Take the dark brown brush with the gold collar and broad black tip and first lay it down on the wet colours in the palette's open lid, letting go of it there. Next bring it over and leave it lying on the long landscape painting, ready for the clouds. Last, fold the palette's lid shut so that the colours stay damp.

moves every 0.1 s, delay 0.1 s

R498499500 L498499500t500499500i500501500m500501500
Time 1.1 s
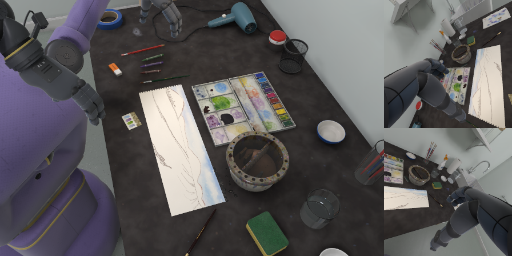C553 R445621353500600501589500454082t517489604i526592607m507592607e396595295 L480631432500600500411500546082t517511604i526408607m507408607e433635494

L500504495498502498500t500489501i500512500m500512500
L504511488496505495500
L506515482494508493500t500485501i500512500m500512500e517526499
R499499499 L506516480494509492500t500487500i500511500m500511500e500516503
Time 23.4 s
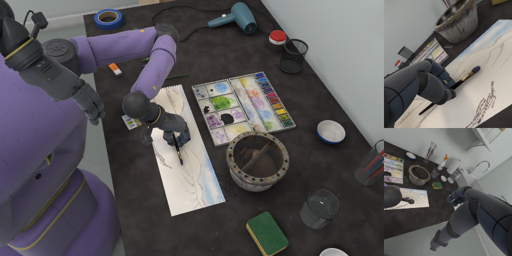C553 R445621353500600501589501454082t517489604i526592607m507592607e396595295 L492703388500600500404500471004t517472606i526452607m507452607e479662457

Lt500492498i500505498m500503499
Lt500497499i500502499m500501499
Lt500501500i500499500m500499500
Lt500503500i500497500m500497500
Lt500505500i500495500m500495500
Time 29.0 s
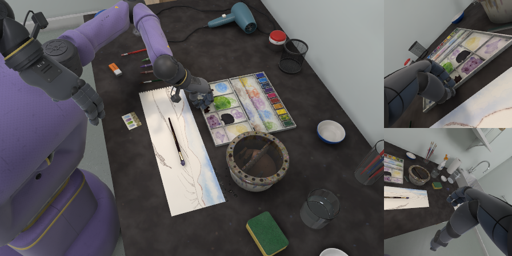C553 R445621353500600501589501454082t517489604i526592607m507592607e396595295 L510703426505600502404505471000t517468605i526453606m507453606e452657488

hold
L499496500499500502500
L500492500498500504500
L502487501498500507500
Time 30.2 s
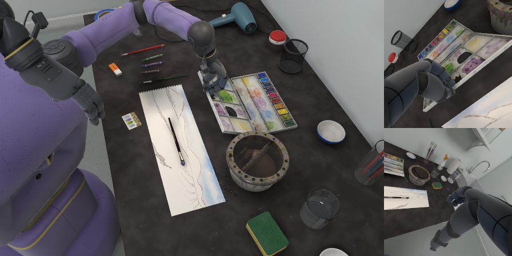C553 R445621353500600501589501454082t517489604i526592607m507592607e396595295 L517684428458590488414457474000t517467605i526453606m507453606e462653480

L518481505495500517500e523490476
L519482506495499517500
L519484506496499516500
L518488506496500515500
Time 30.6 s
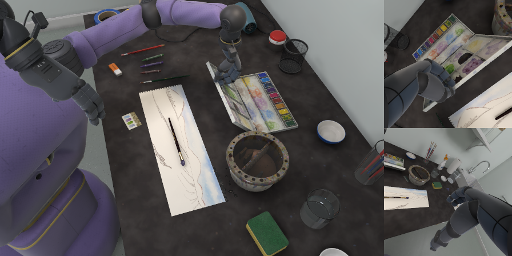C553 R445621353500600501589501454082t517489604i526592607m507592607e396595295 L525677430436575481428434478000t517467605i526453606m507453606e471649469

L517490505496500514500e522487464
L515493505497500513500e519481462
L513495504497500511500e517481459
L510495504498499507500e512484463
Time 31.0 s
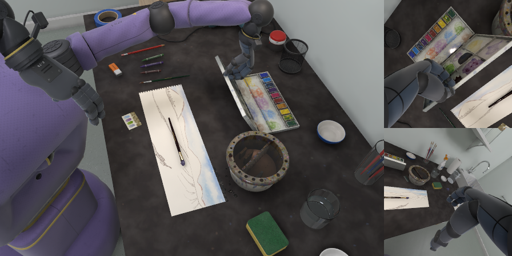C553 R445621353500600501589501454082t517489604i526592607m507592607e396595295 L531674432423559477443419483000t517467605i526453606m507453606e479642454

L505496503
hold
hold
hold
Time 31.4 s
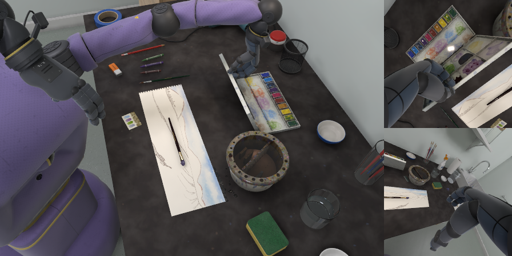C553 R445621353500600501589501454082t517489604i526592607m507592607e396595295 L533673433422557476445418484000t517467605i526453606m507452606e481640450

hold
hold
L496499499
hold
hold
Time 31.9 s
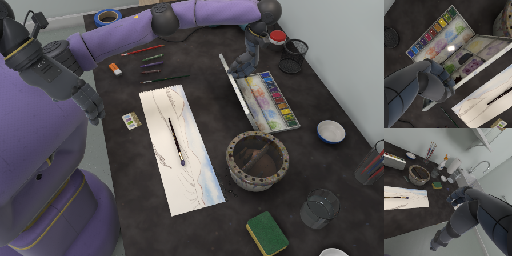C553 R445621353500600501589501454082t517489604i526592607m507592607e396595295 L533673433422557476445418483000t517467605i526453606m507453606e480640451

hold
L502497501
L506495502501500499500
L508494502501500498500
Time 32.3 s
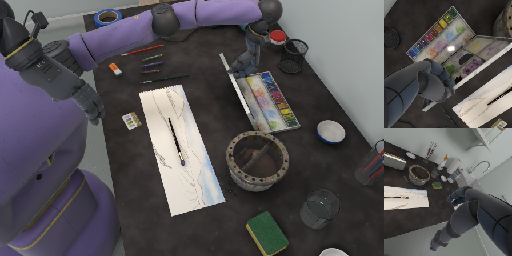C553 R445621353500600501589501454082t517489604i526592607m507592607e396595295 L534672433422558476445418483000t517467605i526453606m507453606e482640446

L507495503501500496500
L506496503502500495500
L506496503502500494500
L507496502503500492500
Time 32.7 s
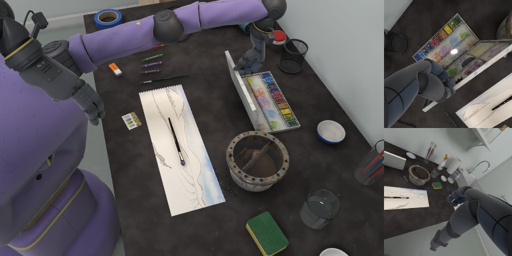C553 R445621353500600501589501454082t517489604i526592607m507592607e396595295 L539671435426563477440422482000t517467605i526453606m507453606e484639439

L508495502504500489500
L508495503504500486500t501493498i500503499m500501500
L508495503504500484500t500495499i500502500m500500501e489491529
L508495503505500483500i500501500
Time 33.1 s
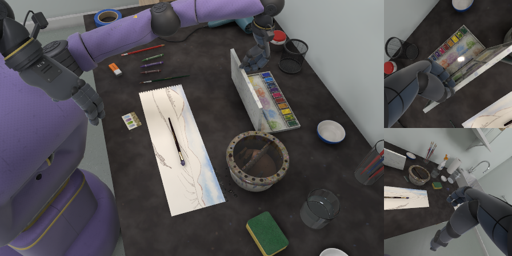C553 R445621353500600501589501454082t517489604i526592607m507592607e396595295 L544669436439577482426436478000t517467605i526454605m507454605e480635449

L507495503505500482500t500495498
L506496502505500482500t500494498i500503499m500501500
L505497502505500483500
L503497501505500483500t501494499
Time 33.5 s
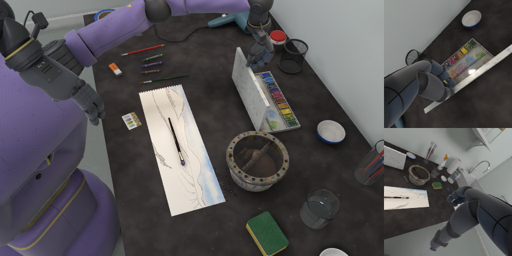C553 R445621353500600501589501454082t517489604i526592607m507592607e396595295 L548668437461591489413459474000t516466605i526454606m507454606e474634460

L500498501504500484500
L499499500503500490500
L498500500501500496500
Lt500496498
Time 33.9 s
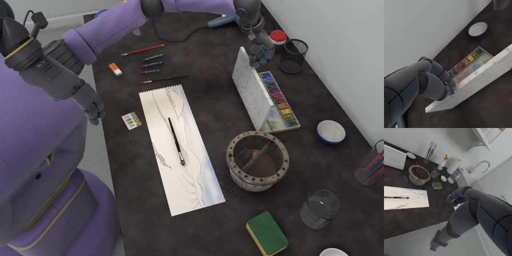C553 R445621353500600501589501454082t517489604i526592607m507592607e396595295 L549668438475597493407474472000t517464605i526455606m507455606e471636466

hold
hold
L498498500
L498495500
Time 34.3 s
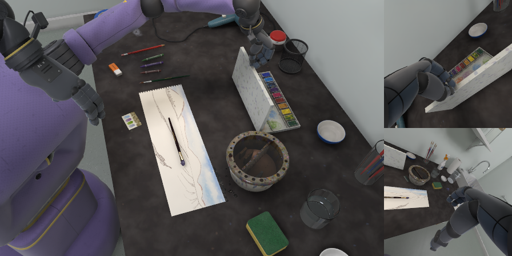C553 R445621353500600501589501454082t517489604i526592607m507592607e396595295 L549668438475597493407474472000t517464605i526455606m507455606e471636466

L498492499
L498490499t501495499i500503499m500501500
Lt501494498i500504498
L499496500m500502499
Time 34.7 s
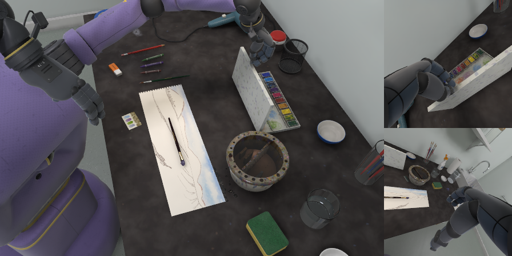C553 R445621353500600501589501454082t517489604i526592607m507592607e396595295 L549665438475597493408474472000t517463605i526455606m507455606e471635466

Lt501493497i500505497
hold
Lt501495499i500503499m500501500
Lt500499500i500501500m500499500
hold
Lt500501500i500499500m500498500
Lt500510501i500491501m500491501
Lt500518501i500481501m500485501
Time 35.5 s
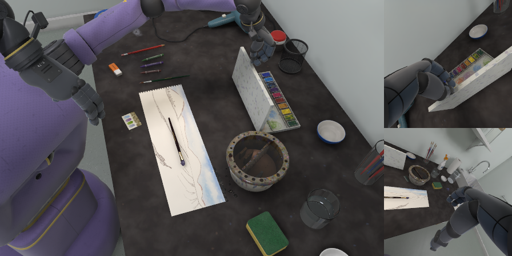C553 R445621353500600501589501454082t517489604i526592607m507592607e396595295 L549665438475597493407474472000t517464605i526454606m507454606e471635466

Lt500523501i500479501m500482501
Lt500518500i500484500
Lm500491499
hold
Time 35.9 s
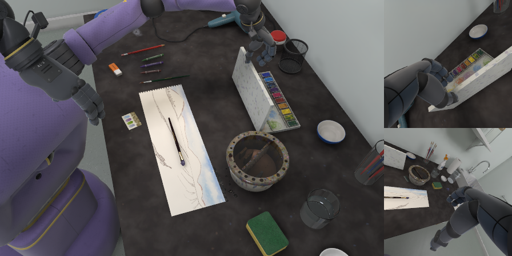C553 R445621353500600501589501454082t517489604i526592607m507592607e396595295 L549665438475597493407474472036t517486606i526434607m507434607e471635466

hold
Lm500499500
hold
L499503500500501499500
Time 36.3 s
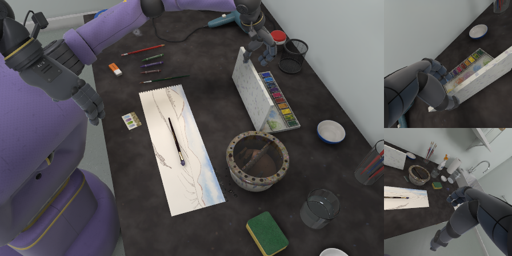C553 R445621353500600501589501454082t517489604i526592607m507592607e396595295 L549665438475597493407474472042t517489606i526431607m507431607e471635466

L501512500501503496500
L502518500502503494500
L501518500502502493500
L503514501501500494500
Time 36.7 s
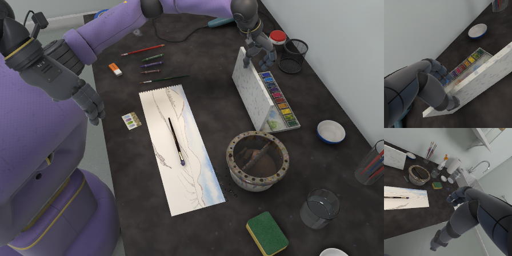C553 R445621353500600501589501454082t517489604i526592607m507592607e396595295 L551672438482598496405482475042t517489606i526431607m507431607e469639469

L508509502
L512506503
L515504504500500501500
L513503504
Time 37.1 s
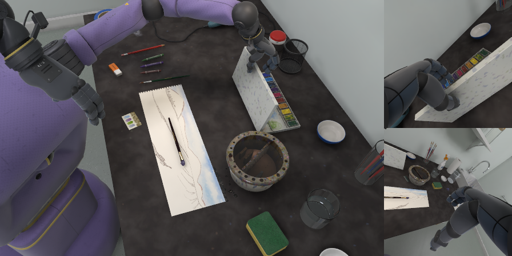C553 R445621353500600501589501454082t517489604i526592607m507592607e396595295 L556676440484599496405483474042t517489606i526431607m507431607e471640467

L506500501
hold
hold
L498498500500500500500
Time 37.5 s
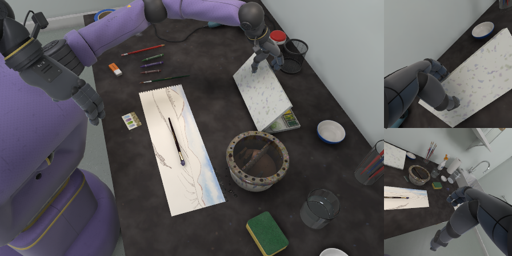C553 R445621353500600501589501454082t517489604i526592607m507592607e396595295 L558677440484599496405483475042t517489606i526431607m507431607e473640465

L501502501t500510500i500490500m500490500
L508511502501500498500t500515501i500481500m500481500
L512516503501500497500
L512515503500500499500t500511499
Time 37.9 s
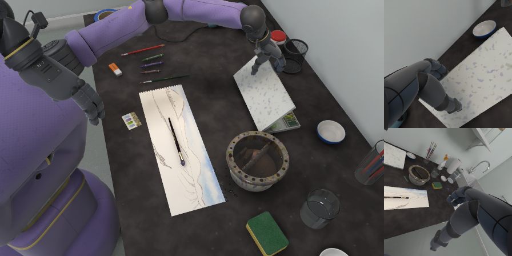C553 R445621353500600501589501454082t517489604i526592607m507592607e396595295 L561681441485599496404485475070t517502607i526416607m507416607e474641464

L510513503
L508513502500500501500t500504499
L506513502500500502500
L505513501499500502500
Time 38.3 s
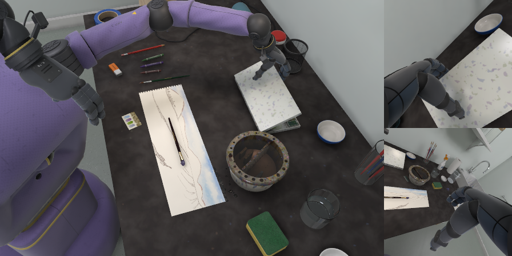C553 R445621353500600501589501454082t517489604i526592607m507592607e396595295 L566688442483598496405483475080t517507605i526412607m507412607e477644459

L504513501499500502500
L502512501500500502500
L501510500500500502500
L501508500
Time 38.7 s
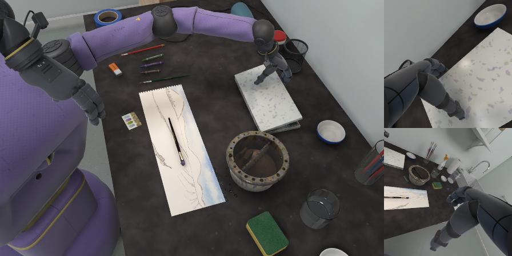C553 R445621353500600501589501454082t517489604i526592607m507592607e396595295 L568694443480598495406479475080t517507605i526412607m507412607e480646455

L500508500
L499507500e501502495
L499505500
L501503500
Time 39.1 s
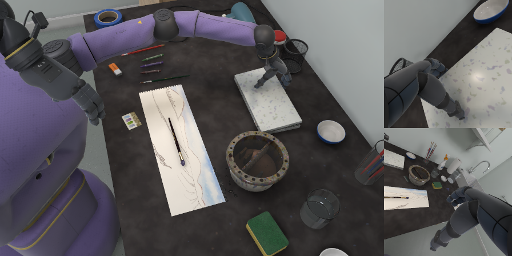C553 R445621353500600501589501454082t517489604i526592607m507592607e396595295 L568697443480598495406479475080t517507605i526412607m507412607e480647454

L502503501
L502503501
L502501501
L504500501
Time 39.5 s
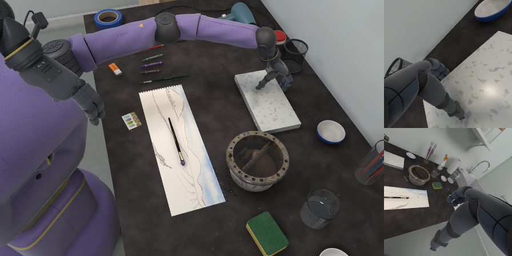C553 R445621353500600501589501454082t517489604i526592607m507592607e396595295 L570699444480598495406479475080t517507605i526412607m507412607e482649451

L505499501
L505498501
L503494501500500499500
L500486501501500496500
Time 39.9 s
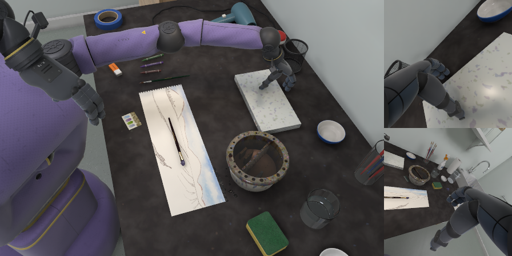C553 R445621353500600501589501454082t517489604i526592607m507592607e396595295 L573699444480598494405479475080t517507605i526412607m507412607e484651443

L495478500502500495500
L490472498502500494500
L484469495501500493500
L478467494501500493500
